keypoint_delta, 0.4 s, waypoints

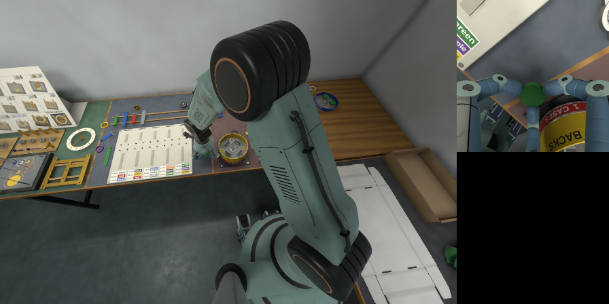R -106 673 331, -1 100 1, 84 0 54, 32, tips 0 -24 132, 21 12 132, -20 12 132. Base. Head -6 63. Camera 1510, 0 89 46, 100 0 0

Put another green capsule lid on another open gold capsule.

R526429497512499510488499490t500502499i498499499m502499499
